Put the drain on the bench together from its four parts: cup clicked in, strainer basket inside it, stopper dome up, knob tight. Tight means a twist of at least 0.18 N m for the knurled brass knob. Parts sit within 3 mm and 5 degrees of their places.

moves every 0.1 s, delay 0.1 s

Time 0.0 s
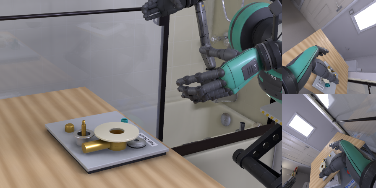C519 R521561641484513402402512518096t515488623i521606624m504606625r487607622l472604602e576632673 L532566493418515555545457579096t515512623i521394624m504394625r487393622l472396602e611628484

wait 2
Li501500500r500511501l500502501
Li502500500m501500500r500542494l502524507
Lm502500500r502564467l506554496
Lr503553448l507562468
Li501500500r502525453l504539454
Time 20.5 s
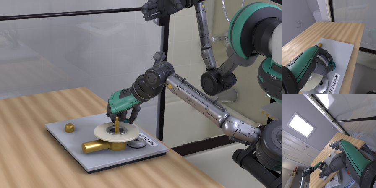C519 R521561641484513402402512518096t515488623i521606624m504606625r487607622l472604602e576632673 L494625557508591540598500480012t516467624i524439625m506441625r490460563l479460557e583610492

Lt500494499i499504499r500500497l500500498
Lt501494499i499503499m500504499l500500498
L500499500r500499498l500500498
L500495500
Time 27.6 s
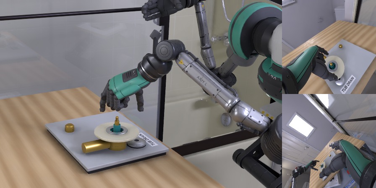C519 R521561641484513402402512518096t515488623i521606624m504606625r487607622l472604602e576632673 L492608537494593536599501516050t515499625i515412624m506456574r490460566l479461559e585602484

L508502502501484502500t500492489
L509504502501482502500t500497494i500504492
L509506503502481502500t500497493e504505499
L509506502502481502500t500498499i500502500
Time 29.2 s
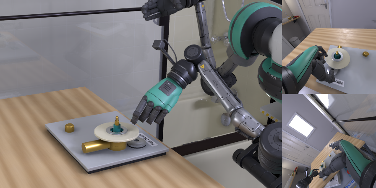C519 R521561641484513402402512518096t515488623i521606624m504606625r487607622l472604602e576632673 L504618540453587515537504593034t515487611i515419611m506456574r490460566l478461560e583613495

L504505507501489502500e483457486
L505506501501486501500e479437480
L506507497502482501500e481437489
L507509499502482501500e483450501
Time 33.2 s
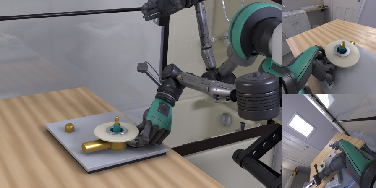C519 R521561641484513402402512518096t515488623i521606624m504606625r487607622l472604602e576632673 L502635542446584496492500600029t516483607i516423608m506456574r490460566l478461560e569584499

Lt500498499i500503499r500500499
Lt500495499i501506498m500500497r500500497l501500497
hold
Lm500500497r500500497
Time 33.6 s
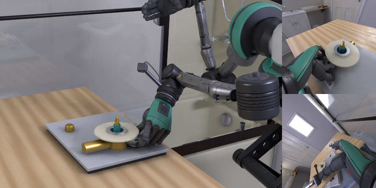C519 R521561641484513402402512518096t515488623i521606624m504606625r487607622l472604602e576632673 L502635542446584495492500600028t517482607i516422608m506456572r490460564l479461558e569584499

L501499500t500498499i500503499m500501500r500500499l500500501
L501498500t500500499i499500500m500500502r500500502
L500497500t500501500i499499502r500500502
Lt499502500i499498503l500500501
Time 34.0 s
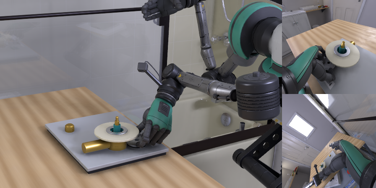C519 R521561641484513402402512518096t515488623i521606624m504606625r487607622l472604602e576632673 L502635542446584496492500600028t517482606i516422608m506457572r490460564l479461558e569584499

Lt499505504i500497504
Lt499504504i500499502m500500501r500500501l500500501
Lt499503503
Li500500499
hold
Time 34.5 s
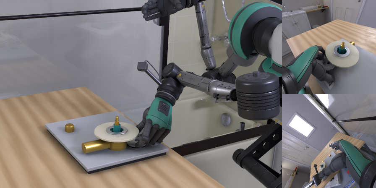C519 R521561641484513402402512518096t515488623i521606624m504606625r487607622l472604602e576632673 L502635542446584495492500600033t515486610i515420610m506456574r490460566l478461559e569583499

Lt500497497i500502496
Lt501495496i501505496
L500501500
Lt501496498i501504499
Lt501495500i499500500
Li499500500
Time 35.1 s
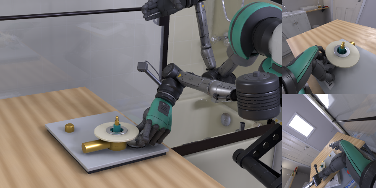C519 R521561641484513402402512518096t515488623i521606624m504606625r487607622l472604602e576632673 L502635541446584495492500600026t517481606i516424607m506456574r490460566l478461559e569583499

Lt499499500i500502500
Lt499498499i501505499m500500497r500499498l501500498
Lr500500497
Lm500500497l501500497
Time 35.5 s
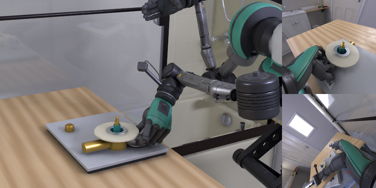C519 R521561641484513402402512518096t515488623i521606624m504606625r487607622l472604602e576632673 L502635542446584495492500600025t517480606i517425607m506456572r490459564l479461558e569583499

L503500501t499497500m500500497r500500497
L507499502i500503500m500500497r500500497l500500498
L515498504t500497500m500500497l500500498
L524497506i500502500m500500497r500499497l500500498
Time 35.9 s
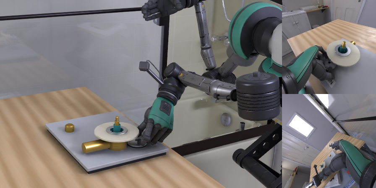C519 R521561641484513402402512518096t515488623i521606624m504606625r487607622l472604602e576632673 L504634542446584495492500600020t516477606i517428607m506456568r490460561l479461555e570584499

L524486507t501497499i500503500m500500497l500499498e502495495
L514469504t501500500i500501501m500500507r500500506l500500505e500480496
L504470501t501497500i500504501e499479498
Li500504501e499489500
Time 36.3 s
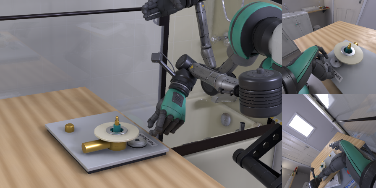C519 R521561641484513402402512518096t515488623i521606624m504606625r487607622l472604602e576632673 L511625544445584496492500600017t517475606i517431607m506457572r491460564l479461558e570579497

Lt500497500i500505500
L499500500t500497500i500505500
Li500505500
Lt500497500i500505500
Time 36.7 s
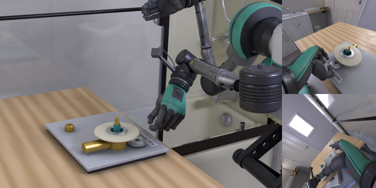C519 R521561641484513402402512518096t515488623i521606624m504606625r487607622l472604602e576632673 L511625544446584495492500600011t517472606i518436608m506456574r490460566l479461560e570578497

L501500500t500497500i500505500
Lt500497501i500505500
Lt500497500i500505500
Lt500497500i500505500
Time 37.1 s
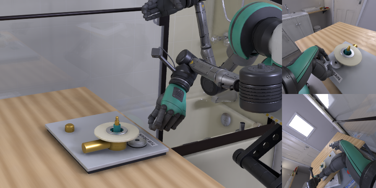C519 R521561641484513402402512518096t515488623i521606624m504606625r487607622l472604602e576632673 L511625544446584495492500600005t517469606i518441608m506456574r490460566l479461560e570578497

Lt501496500i501505500
Li501505499
Lt500497500
Lt500501500i499493500
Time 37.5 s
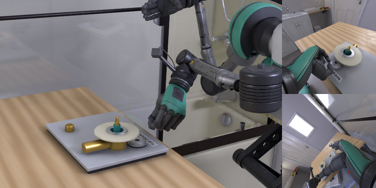C519 R521561641484513402402512518096t515488623i521606624m504606625r487607622l472604602e576632673 L511625544446584495492500600000t518464607i519448608m506456574r490460566l479461560e570578497

Lt499508501i498487500
Lt499513501i497482500
Lt499516501i498482500
Lt498516503i498483503
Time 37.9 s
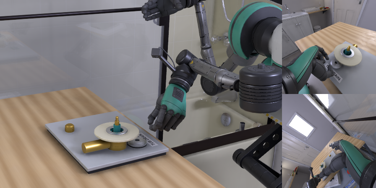C519 R521561641484513402402512518096t515488623i521606624m504606625r487607622l472604602e576632673 L511625544446584495492500600014t517473607i517433608m506456574r490460566l479461560e570578497

hold
Li499495503
hold
Lt500501500
L497501499
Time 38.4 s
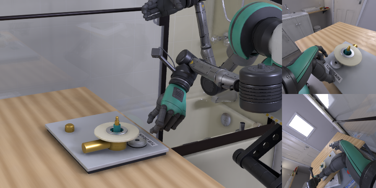C519 R521561641484513402402512518096t515488623i521606624m504606625r487607622l472604602e576632673 L511625544446584495492500600034t515487610i515419611m506456574r490460566l479461560e570578497

L494503497
L491506496
L490509496
L488512497
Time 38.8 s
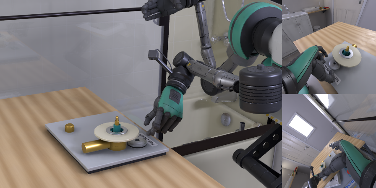C519 R521561641484513402402512518096t515488623i521606624m504606625r487607622l472604602e576632673 L508628543446584495492500600034t515487610i515419611m506456574r490460566l479461560e570579497

L487514497
L489514498
L492513499
L495510500
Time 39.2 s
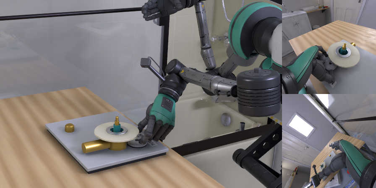C519 R521561641484513402402512518096t515488623i521606624m504606625r487607622l472604602e576632673 L503633542446584495492500600034t515487610i515419611m506456574r490460566l479461560e569582499

L496506500
L498503499
hold
hold
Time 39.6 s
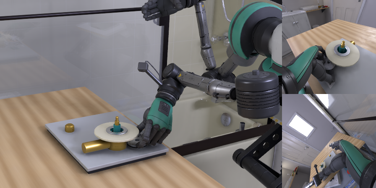C519 R521561641484513402402512518096t515488623i521606624m504606625r487607622l472604602e576632673 L502635542446584495492500600034t515487610i515419611m506456574r490460566l479461560e569583500

hold
L500500500
L500503500
L500505500
L500506500
L500500500
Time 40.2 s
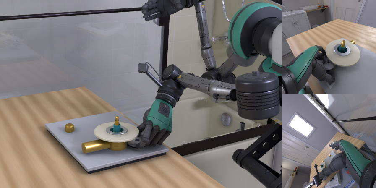C519 R521561641484513402402512518096t515488623i521606624m504606625r487607622l472604602e576632673 L502636542446584495492500600034t516487610i515419611m506456574r490460566l479461560e569583500

L500499500
Li499500500
hold
hold
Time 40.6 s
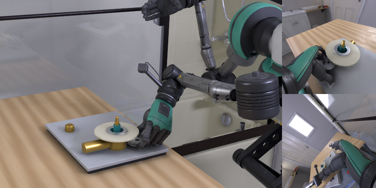C519 R521561641484513402402512518096t515488623i521606624m504606625r487607622l472604602e576632673 L502636542446584495492500600034t515487610i515419611m506456574r490460566l479461560e569583500

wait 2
L500500499
L501501499
L501503499
L501505499
L500499500t499500500
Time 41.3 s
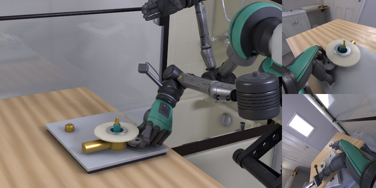C519 R521561641484513402402512518096t515488623i521606624m504606625r487607622l472604602e576632673 L502636542445584495492500600034t516487610i515420611m506456574r490460566l479461560e569584499

L500499500
hold
hold
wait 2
L500499499t501495496i501505496
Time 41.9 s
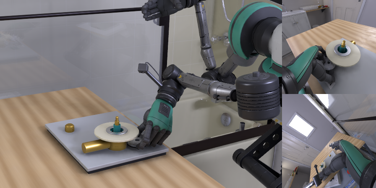C519 R521561641484513402402512518096t515488623i521606624m504606625r487607622l472604602e576632673 L502636542446584495492500600034t515487610i515419611m506456574r490460566l479461560e569584499

L500498499
Lt501496497
Lt500502500i501504499
Lt500498499i501503499
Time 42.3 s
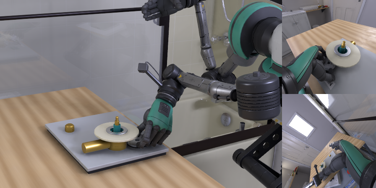C519 R521561641484513402402512518096t515488623i521606624m504606625r487607622l472604602e576632673 L502635541446584496492500600028t516483607i516423608m506456574r490460566l479461560e569583499

Lt500495499i501505499m500500497r500500497l500500497
Lt500493499l501500497
Lm500500497
Lm500500497r500500497l501499498
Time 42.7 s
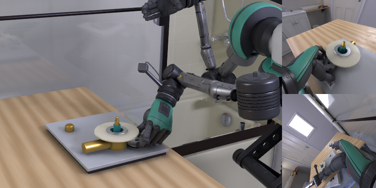C519 R521561641484513402402512518096t515488623i521606624m504606625r487607622l472604602e576632673 L502635541446584495492500600028t516483607i516423608m506456572r490460564l479461557e569583499

Li500506498m500500497l500500498
Lm500500497r500500497l500500498
L503499501m500500497r500500497l500500498
L507497502
L514496505m500500497r499499497l500499498
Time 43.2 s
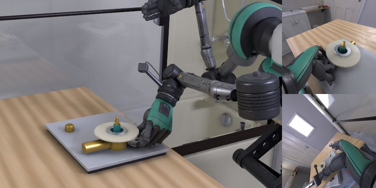C519 R521561641484513402402512518096t515488623i521606624m504606625r487607622l472604602e576632673 L502635541446584495492500600028t516483607i516423608m506456568r491460560l479460555e569583499

L523497508
L523488508m500500497l500499498
L513470504e500484496
L503453501500501500500m500499498r500499499l500499498e500468495
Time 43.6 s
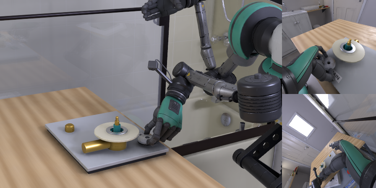C519 R521561641484513402402512518096t515488623i521606624m504606625r487607622l472604602e576632673 L511632544446584496492500600028t516483607i516423608m506456564r490459557l478459552e570582497

L499446499500503500500e501460495
L497445499500505500500e504462494
L493446498500507500500r500499499e507460494
L489447496500510500500e511460491
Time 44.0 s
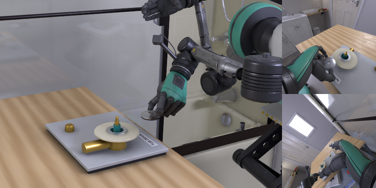C519 R521561641484513402402512518096t515488623i521606624m504606625r487607622l472604602e576632673 L510611544445584498497500600029t516483607i516423608m506455563r490458557l478458551e571566495

L484450493500513500500e513466489
L480457492500516500500e514477486
L477467491500518500500e513488485
L475481490500519500500e512496484
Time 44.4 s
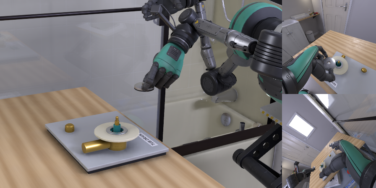C519 R521561641484513402402512518096t515488623i521606624m504606625r487607622l472604602e576633673 L504594542446584507513500599029t516483607i516423608m506455563r490458556l478458551e575557491

L475495490500519501500e510504484
L476511491500518501500e508513484
L477527491500518500500e506523484
L481538493500515500500e505526486
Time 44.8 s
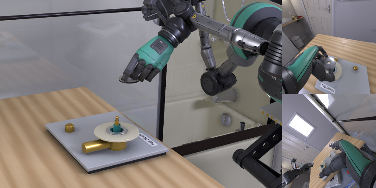C519 R521561641484513402402512518096t515488623i521606624m504606625r487607622l472604602e576632673 L493592539451584522541500591029t516483607i516423608m506455563r490458556l478458551e580560484

L488542495501511500500e504524489
L495537498501507501500e503517493
L499530499500504501500
L500521500500502500500
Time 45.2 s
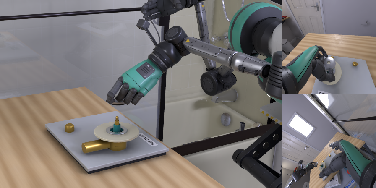C519 R521561641484513402402512518096t515488623i521606624m504606625r487607622l472604602e576632673 L489605538454584529553499584029t516483607i516423608m506455563r490458556l478458551e581566481

L500512500500501500500
L500506500
hold
hold
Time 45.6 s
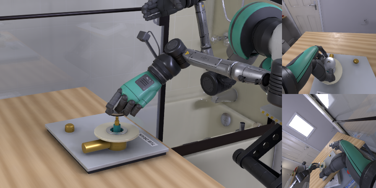C519 R521561641484513402402512518096t515488623i521606624m504606625r487607622l472604602e576632673 L489611538455584530555500583029t516483607i516423608m506455563r490458556l478458551e581569480

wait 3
L500501500501500499500
L500503499501500498500
L500506499
L501507500
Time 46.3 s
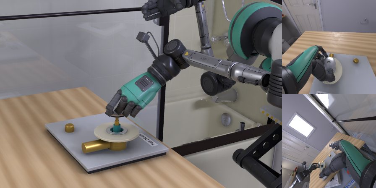C519 R521561641484513402402512518096t515488623i521606624m504606625r487607622l472604602e576632673 L489612538456584531555499583029t516483607i516423608m506455563r490458556l478458551e581570480

L501508501
L501508500
L500508500
L500507500
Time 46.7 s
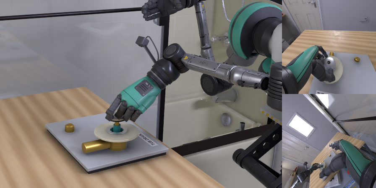C519 R521561641484513402402512518096t515488623i521606624m504606625r487607622l472604602e576632673 L489615538456584531555498583029t516483607i516423608m506455563r490458556l478458551e581571480

L500507500
L501506500
L501504500
hold
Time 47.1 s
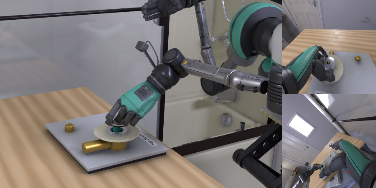C519 R521561641484513402402512518096t515488623i521606624m504606625r487607622l472604602e576632673 L489618538456584531555498583029t516483607i516423608m506455563r490458556l478458551e581573480

hold
hold
L500500500t500497499i500503499
L500500500500501500500t500501500i500501500
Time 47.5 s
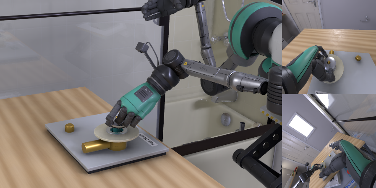C519 R521561641484513402402512518096t515488623i521606624m504606625r487607622l472604602e576632673 L489619538456584531555498583029t516483607i516423608m506455563r490458556l478458551e581573480

L500495500i500499500
L500489500500500500500t500502500i500498500
L498482502500499500500t499504503i499496503m500500502r500501501l500501501e498489503
L495478504t499508510i499491511m500501506r500503503
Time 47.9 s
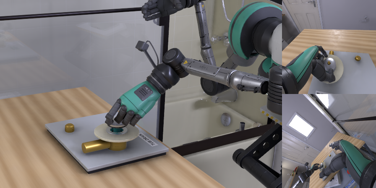C519 R521561641484513402402512518096t515488623i521606624m504606625r487607622l472604602e576632673 L489616538456584531556498583031t516484607i516422608m506455563r490458556l478458551e581571481

L494477504t499508511m500502507r500502506l500501504
L495481504t499505507i500495507m500501507l501503505
L497489502m500500506l501502506
Lr500500502l500500503
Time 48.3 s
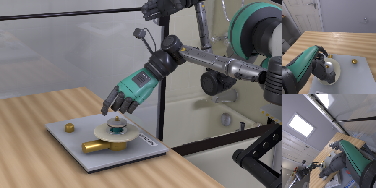C519 R521561641484513402402512518096t515488623i521606624m504606625r487607622l472604602e576632673 L486608539456584531555498583042t515492618i515414619m506457571r490460562l478461555e579568483

Lr500500502l500499503
Lr500500502l501500502
Lr500500502l501500502
Lt500501501i500499501
Lt501505504i500495504
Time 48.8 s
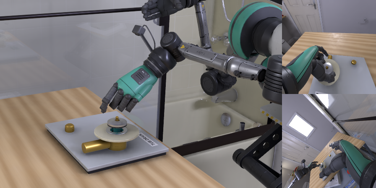C519 R521561641484513402402512518096t515488623i521606624m504606625r487607622l472604602e576632673 L486608539456584531555498583043t515492618i515413619m506456574r490460565l479461559e579568483

Lt503511505i500488505
Lt501516504i500485504r500500501
L500499500t499513502i500488501
Lt501509500i501493499
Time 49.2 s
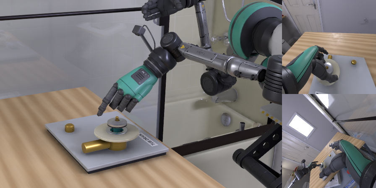C519 R521561641484513402402512518096t515488623i521606624m504606625r487607622l472604602e576632673 L486608539456584531555498583067t516508623i515396624m506456574r490460565l479461559e579568482

Lt499504499
Li500498499
hold
hold
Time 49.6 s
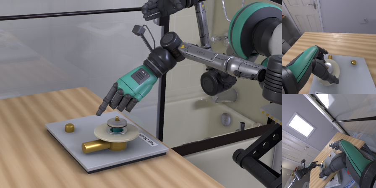C519 R521561641484513402402512518096t515488623i521606624m504606625r487607622l472604602e576632673 L486608539456584531555498583070t515512623i515399625m506456574r490460566l479461559e579568483

L495499503500502500500t500490502i500503500
L488498506499505499500t500484502i500508500
L477501512498510498500t500482502i500510500
L468506517497514498500t500487500
L461512521496516497500t500488500i500508499e481504529
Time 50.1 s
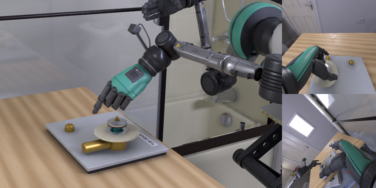C519 R521561641484513402402512518096t515488623i521606624m504606625r487607622l472604602e576632673 L480608543461586533563498578049t515496625i515409626m506456574r490460566l479461559e575569488

L458515523496518497500t500487500i500511500e479506535
L459518523496518498500t500488500i500511500e480509538
L463520520496517498500t500491500i500512500
L473518514497513499500t500500499i500503500
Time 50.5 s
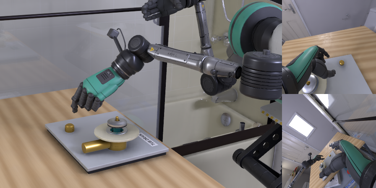C519 R521561641484513402402512518096t515488623i521606624m504606625r487607622l472604602e576632673 L464615552473589536580499560029t515482625i515421626m506456574r490460566l479461559e567572503

L483515509498509499500t500495499i500507499m500500498r500499498l500500498
L493510504499505500500t500499500i500503500m500500501r500500501l500501500
L498506501t500499500i500504500m500500501r500500501
L500503499t500495499i500507499m500500499r500500499l500500499
